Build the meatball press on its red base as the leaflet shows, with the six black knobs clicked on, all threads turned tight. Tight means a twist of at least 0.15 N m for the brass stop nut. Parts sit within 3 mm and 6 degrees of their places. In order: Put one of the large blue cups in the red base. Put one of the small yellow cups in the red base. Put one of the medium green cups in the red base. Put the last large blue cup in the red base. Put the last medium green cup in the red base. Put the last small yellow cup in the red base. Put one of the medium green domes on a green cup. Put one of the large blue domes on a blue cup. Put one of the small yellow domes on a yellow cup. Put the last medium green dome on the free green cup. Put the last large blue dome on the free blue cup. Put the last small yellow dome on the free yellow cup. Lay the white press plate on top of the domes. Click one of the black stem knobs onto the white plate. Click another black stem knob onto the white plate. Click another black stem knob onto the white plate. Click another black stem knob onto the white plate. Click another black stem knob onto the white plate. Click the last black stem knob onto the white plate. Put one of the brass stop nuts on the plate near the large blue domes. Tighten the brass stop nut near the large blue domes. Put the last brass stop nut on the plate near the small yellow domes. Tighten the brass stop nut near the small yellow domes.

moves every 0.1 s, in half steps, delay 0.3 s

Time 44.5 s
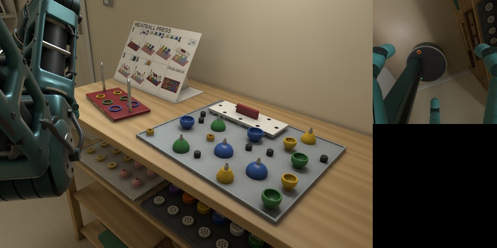C528 R437573373498600503598503479130t500427653i563537653m437537653e463552313

R601502447497548497500t500505500i491495500m509495500
R601502447498548499500t500507500i491495500m509495500
R601502447498548499500t500508500i490494500m510494500
R601502447498548499500t500508500i490494500m510494500
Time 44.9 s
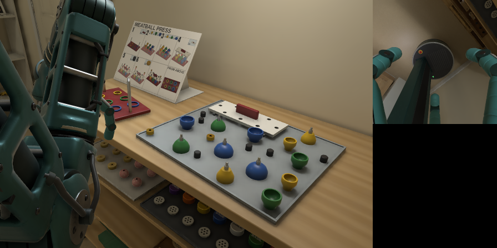C528 R458574362499600502584502446108t500434653i553530653m447530653e469558299

R600502448497546497500t500508500i490494500m510494500
R601502447497546497500t500508500i490494500m510494500
R601502447498546499500t500508500i495497500m505497500
R598502447498546499500t500510500i496498500m504498500
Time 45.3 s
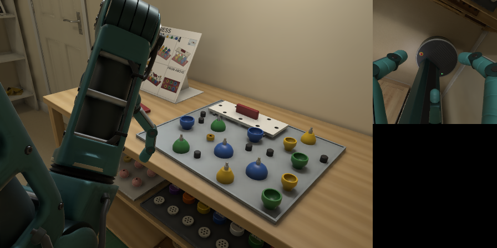C528 R479574350499600502560502420083t500444653i541524653m459524653e472560288

R584502454498540499500t500504499i498499499m502499499
R564500468497530497500t500507499i488493497m512493497
R540500481497516497500t500503500i499500500m501500500
R516500493498506499500t500505500
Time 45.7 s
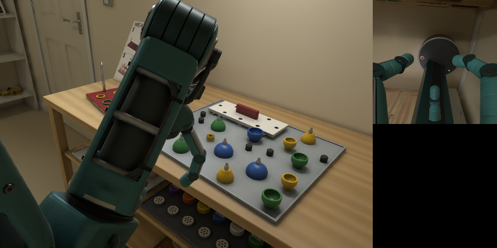C528 R499574340499600502531502405067t500455653i535520653m465520653e474560283

hold
hold
B500500501
B499500507
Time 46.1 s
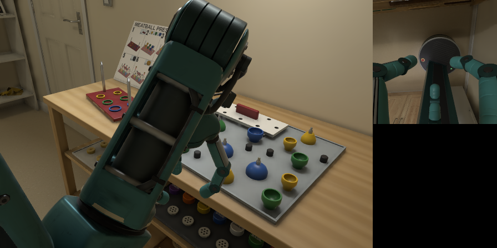C528 R504574337500600501523501403061t500460652i533519653m467519653e474560283

B498500517
B496500529
R499500502 B495500540
B493500551
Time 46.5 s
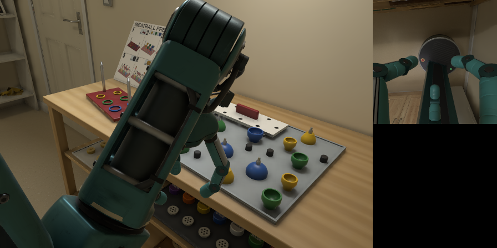C528 R502574338500600501525501403062t500460652i534519653m466519653e474560283

R497500500 B492500560
R497500500 B491499568
B490499573
B489499577
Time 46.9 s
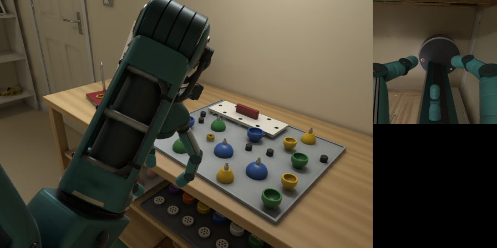C528 R489575344500600501539501408062t500460652i534519653m466519653e469560285

B489499580
B489499581
R500500500 B489499580
B490499578
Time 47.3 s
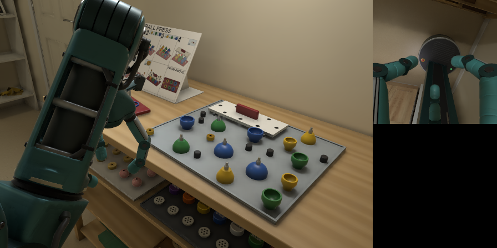C528 R467575348500600501558501419062t500460652i534519653m466519653e460560287

B491499574
B491499567
B491499560
B493499551
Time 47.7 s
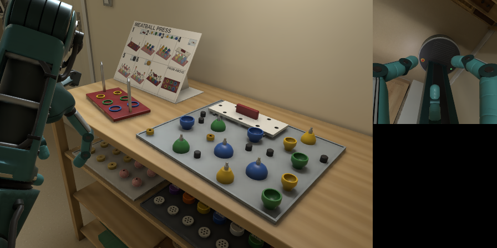C528 R444575348500600501575501434062t500460652i534519653m466519653e452560287

B495500542
B496500531
R503500503 B497500520
B500500509
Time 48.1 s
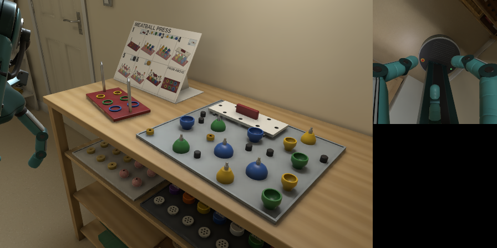C528 R429575345500600501585501447062t500460652i534519653m466519653e446560286

R503500500 B508500508
B521500518
R502502504500500500500 B535501532
B547502544
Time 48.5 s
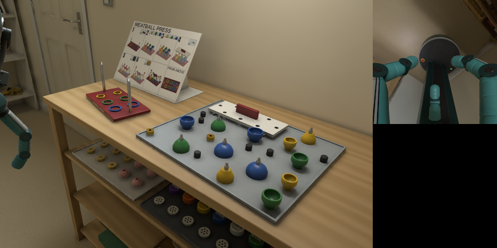C528 R425574344499600501587501450062t500460652i534519653m466519653e445560286

B556502552
B561503555
B561503556
B556503551
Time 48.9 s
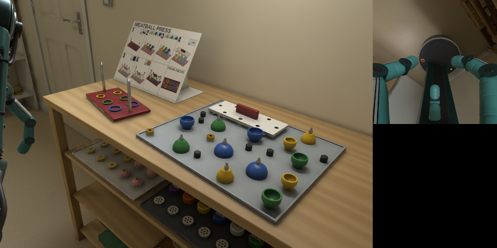C528 R421575360499600501592501460062t500460652i534519653m466519653e447560304

B548502543
B537501533
B523501520
B511500507
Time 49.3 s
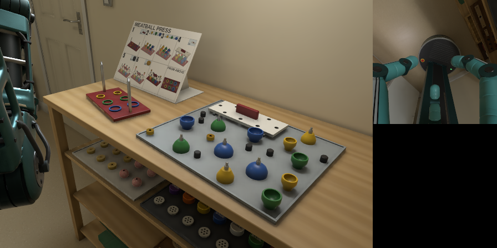C528 R412575380499600501597501475062t500460652i534519653m466519653e446560327

B510500491
B522500477
R502500501 B537499465
B549498455
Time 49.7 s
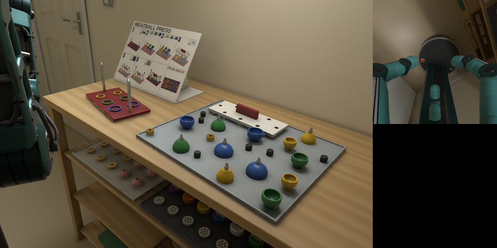C528 R409575385499600501597501478062t500460652i534519653m466519653e445560335

R503506521 B558498448
B562497447
B561497446
B556498450
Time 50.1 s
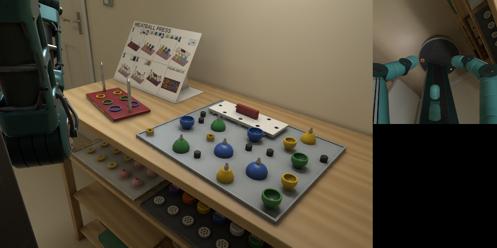C528 R421575409499600501594501466062t500460652i534519653m466519653e451560354

B547498459
B535499468
B521500481
hold
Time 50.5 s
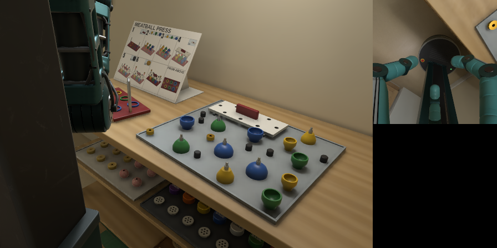C528 R440575435499600501588501453062t500460652i534519653m466519653e460560376

R495496490
hold
hold
hold
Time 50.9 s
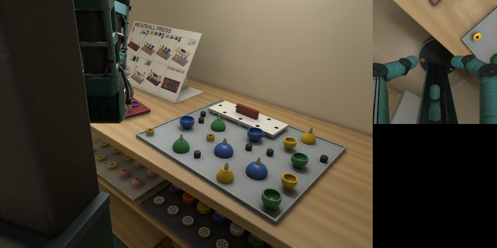C528 R444575441499600501586501450062t500460652i534520653m466519653e463560381

hold
hold
hold
hold
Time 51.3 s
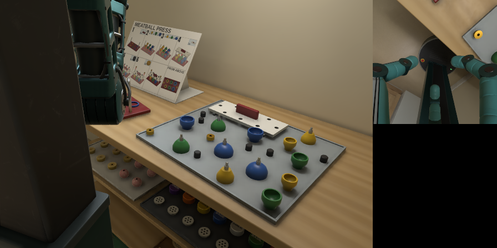C528 R444575440499600501586501450062t500460652i534520653m466519653e463560381

R500502497
R502512501e500512500
R500528503e499528502
R500542503e500540500
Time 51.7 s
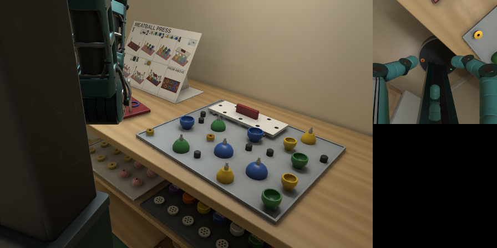C528 R444575440499600501586501450062t500460652i534520653m466519653e463560381

R500552500e501544493
R500550497e501544493
R498546499e501544496
R500542500e500542500
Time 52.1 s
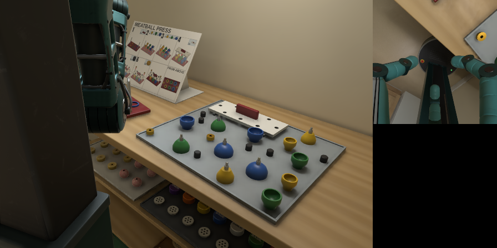C528 R444583440500600501587501450062t500460652i534520653m466519653e463568380

R500542500e500542500
R500540500e499542502
R500540500e500542503
R500536500e499542504
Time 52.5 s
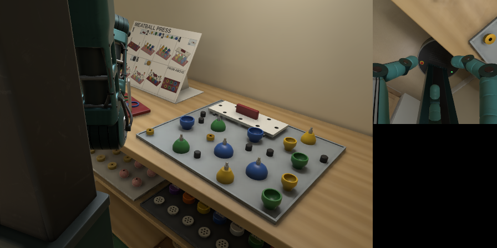C528 R444592440499600501586501450062t500460652i534520653m466519653e463577380

R500528500e499540510
hold
hold
hold
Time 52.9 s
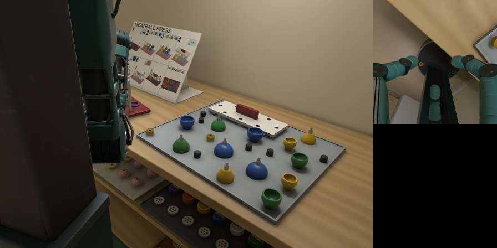C528 R444600440499600501586501450062t500460652i534520653m466519653e463585381

hold
hold
R520500507500508500500
R542498515500518500500
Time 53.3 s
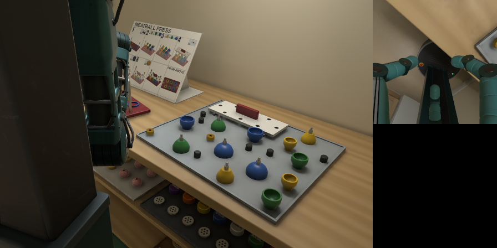C528 R444600440499600501586501450062t500460652i534520653m466519653e463586381

R566496522500528500500
R582494528500536500500
R590492530500540500500
R593490533501540498500
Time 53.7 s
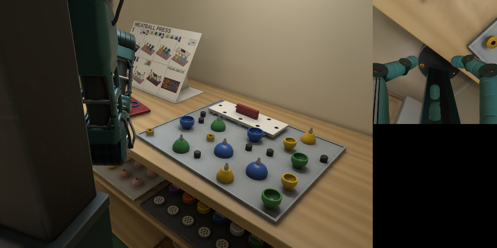C528 R452600443499600501580501440062t500460652i534520653m466519653e464586382

R593490533500538497500
R593488533500538497500
R595490531498540499500
R595490531498540499500
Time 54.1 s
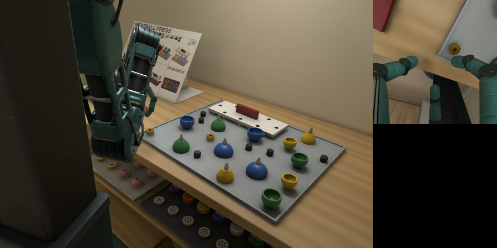C528 R471598449499600501560501420062t500460652i534520653m466519653e469585388

R595492531498540499500
R595498531501538498500
R589506529501536498500
R579514525500532497500
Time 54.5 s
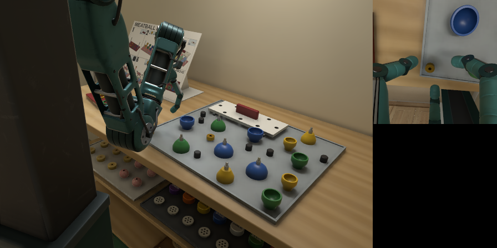C528 R491596456499600500534500406062t500460652i534520653m466519653e476582396

R552524519498522499500
R526530509500512500500
R510520503501504498500
hold
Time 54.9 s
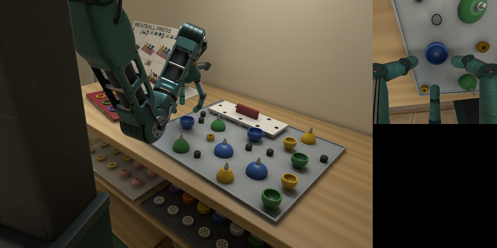C528 R507599461499600499512499401062t500460652i534520653m466519653e481580399

hold
hold
R496520502
R494540500
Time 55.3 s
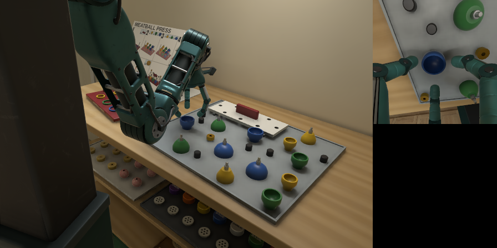C528 R509601462500600500510500401062t500460652i534520653m466519653e481580398

R494544500
R497534500
R498522499
R500508500
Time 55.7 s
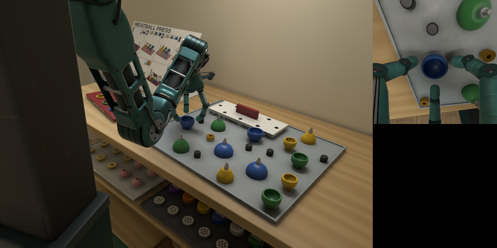C528 R508607462500600500510500401062t500460652i534520653m466519653e479582396

hold
Rt500502500i497498500m503498500
Rt500504500i495497500m505497500
Rt500504500
Rt500504500i495497500m505497500
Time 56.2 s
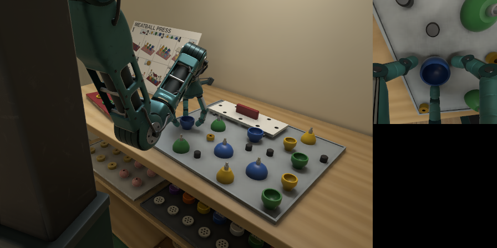C528 R508610462500600500510500401061t500461652i534519653m466519653e478582394

Rt500504500i495497500m505497500
Rt500504500i495497500m505497500
Rt500504500i499500500m501500500
Rt500502500
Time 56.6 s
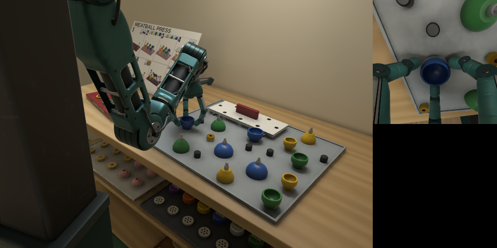C528 R508610462500600500510500401049t500466652i528516653m472516653e478582394

Rt500504499i492495497m508496497
Rt500509497i485491494m515492494
Rt500513495i481489492m519489492
hold
hold
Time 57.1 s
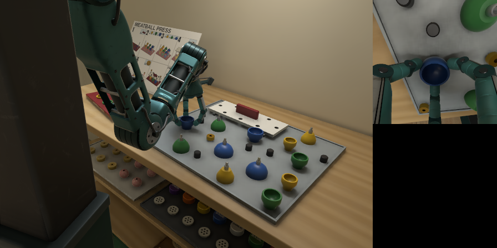C528 R508610462500600500510500401044t500468652i526515653m474515653e478582395

R500480500
R499460502
R491450513
R479452524499498502500
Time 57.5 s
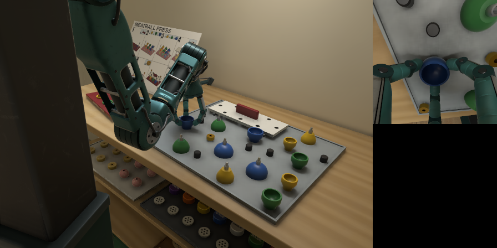C528 R508610462500600500510500401043t500469652i525515652m475515652e479582395

R464454545499494502500
R448458564497490500500
R439464574497488500500
R436468577499490502500
